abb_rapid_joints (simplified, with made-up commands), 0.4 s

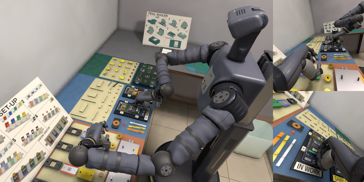R joints 64 9 -95 115 20 -107 104, 428 47 17, 13 -1 -99, 99 -10 13, 0, tips 17 39 106, 19 51 108, 7 45 63, -10 43 56, -22 42 51. L joints 40 37 -9 58 103 -106 -54, 520 308 69, -34 -53 -77, -43 82 -38, 4, tips 18 -34 107, 18 -61 108, 6 -43 73, -10 -40 66, -21 -39 59. Torso joints 642. Base. Camera 330 800 790, 13 -75 -65, -96 -25 10
T_ROB_R: MoveAbsJ [64.3,9.0,-94.6,114.5,20.5,-107.2,103.9], v10, fine, tool0;
T_ROB_R: g_MoveTo 0.0;
T_ROB_R: Set_thumb [17.1,39.2,106.1];
T_ROB_R: Set_index [19.1,51.4,108.0];
T_ROB_R: Set_middle [6.5,44.5,62.9];
T_ROB_R: Set_ring [-9.9,42.9,55.9];
T_ROB_R: Set_little [-21.9,42.0,50.5];
T_ROB_L: MoveAbsJ [39.8,37.0,-8.6,57.7,102.5,-106.0,-54.1], v10, fine, tool0;
T_ROB_L: g_MoveTo 3.6;
T_ROB_L: Set_thumb [17.5,-33.6,106.5];
T_ROB_L: Set_index [18.0,-61.3,107.8];
T_ROB_L: Set_middle [6.1,-43.0,73.4];
T_ROB_L: Set_ring [-9.8,-40.4,66.1];
T_ROB_L: Set_little [-21.5,-39.4,59.4];
Set_torso [642.3];
Set_base [0.0,0.0,0.0];

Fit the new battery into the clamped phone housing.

T_ROB_R: MoveAbsJ [64.2,9.2,-95.1,114.6,19.3,-106.8,104.3], v10, fine, tool0;
T_ROB_R: Set_thumb [19.4,53.4,97.2];
T_ROB_R: Set_index [22.1,37.8,98.0];
T_ROB_R: Set_middle [6.5,44.6,62.8];
T_ROB_R: Set_ring [-10.0,43.2,55.8];
T_ROB_R: Set_little [-21.4,41.5,50.8];
T_ROB_L: MoveAbsJ [39.7,37.1,-8.6,58.0,102.4,-105.9,-53.9], v10, fine, tool0;
T_ROB_L: Set_thumb [17.6,-33.6,106.4];
T_ROB_L: Set_index [17.8,-61.0,107.8];
T_ROB_L: Set_middle [5.8,-43.5,72.9];
T_ROB_L: Set_ring [-9.8,-40.1,65.8];
T_ROB_L: Set_little [-21.4,-39.7,59.0];
